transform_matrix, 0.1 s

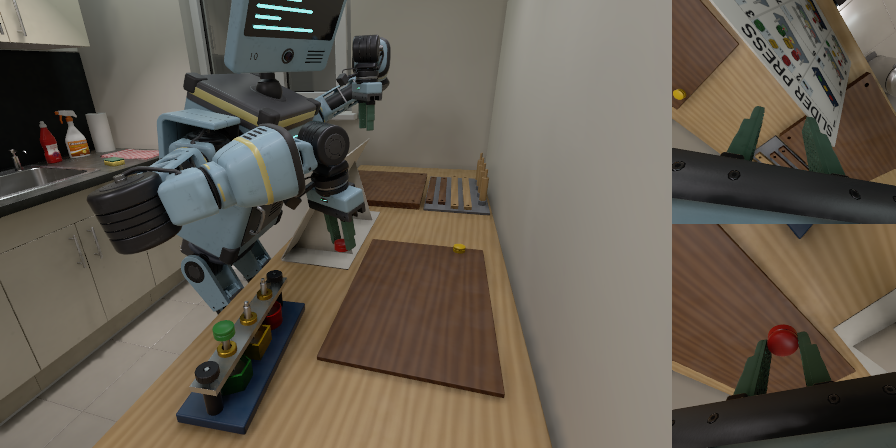R 390 -311 159, 10 19 -98, -87 48 1, 30. L 337 151 322, 0 0 -100, -60 80 0, 43. Base. Camera 576 -947 478, -28 88 -39, 96 29 -3
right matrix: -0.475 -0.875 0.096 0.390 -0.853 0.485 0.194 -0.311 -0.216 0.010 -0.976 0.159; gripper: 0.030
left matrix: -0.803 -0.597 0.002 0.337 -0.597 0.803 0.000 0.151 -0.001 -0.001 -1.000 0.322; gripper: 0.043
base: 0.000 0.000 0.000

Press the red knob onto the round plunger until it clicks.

right matrix: -0.452 -0.887 0.091 0.349 -0.865 0.462 0.196 -0.347 -0.216 0.010 -0.976 0.164; gripper: 0.023
left matrix: -0.802 -0.598 0.003 0.337 -0.598 0.802 0.001 0.151 -0.002 -0.001 -1.000 0.322
